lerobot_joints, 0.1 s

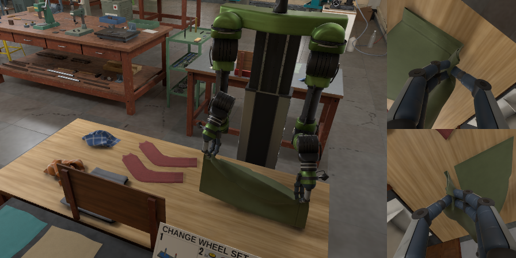R joints -18 8 134 -24 -108 -156, 463 -141 1061, -1 1 -100, -94 35 1, 0, tips 0 -6 146, 12 11 146, -12 11 147. L joints 2 -4 126 -14 -86 -161, 465 258 955, -2 -1 -100, 91 41 -2, 0, tips 0 6 145, 12 -10 146, -12 -9 147. Torso joints 662. Base. Camera 1462 152 1832, -79 -30 -53, -37 93 3
{"right_j1.pos": -17.8, "right_j2.pos": 8.5, "right_j3.pos": 133.7, "right_j4.pos": -24.1, "right_j5.pos": -107.6, "right_j6.pos": -156.0, "right_grip.pos": 0, "right_thumb_x.pos": 0.0, "right_thumb_y.pos": -6.0, "right_thumb_z.pos": 145.6, "right_index_x.pos": 11.5, "right_index_y.pos": 11.0, "right_index_z.pos": 146.4, "right_middle_x.pos": -11.5, "right_middle_y.pos": 11.0, "right_middle_z.pos": 146.9, "left_j1.pos": 1.7, "left_j2.pos": -3.7, "left_j3.pos": 126.4, "left_j4.pos": -14.0, "left_j5.pos": -85.9, "left_j6.pos": -161.2, "left_grip.pos": 0, "left_thumb_x.pos": 0.0, "left_thumb_y.pos": 5.7, "left_thumb_z.pos": 145.1, "left_index_x.pos": 11.5, "left_index_y.pos": -10.2, "left_index_z.pos": 146.3, "left_middle_x.pos": -11.5, "left_middle_y.pos": -9.2, "left_middle_z.pos": 146.5, "t1.pos": 661.7, "forward.pos": 0.0, "left.pos": 0.0, "turn_left.pos": 0.0}

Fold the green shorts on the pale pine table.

{"right_j1.pos": -18.0, "right_j2.pos": 8.4, "right_j3.pos": 133.8, "right_j4.pos": -24.3, "right_j5.pos": -107.9, "right_j6.pos": -156.0, "right_grip.pos": 0, "right_thumb_x.pos": 0.0, "right_thumb_y.pos": 22.9, "right_thumb_z.pos": 126.7, "right_index_x.pos": 11.5, "right_index_y.pos": -12.4, "right_index_z.pos": 135.8, "right_middle_x.pos": -11.5, "right_middle_y.pos": -13.7, "right_middle_z.pos": 135.0, "left_j1.pos": 1.6, "left_j2.pos": -3.8, "left_j3.pos": 126.6, "left_j4.pos": -14.0, "left_j5.pos": -86.1, "left_j6.pos": -161.2, "left_grip.pos": 0, "left_thumb_x.pos": 0.0, "left_thumb_y.pos": -22.9, "left_thumb_z.pos": 126.9, "left_index_x.pos": 11.5, "left_index_y.pos": 12.2, "left_index_z.pos": 134.8, "left_middle_x.pos": -11.5, "left_middle_y.pos": 14.7, "left_middle_z.pos": 134.2, "t1.pos": 661.8, "forward.pos": 0.0, "left.pos": 0.0, "turn_left.pos": 0.0}
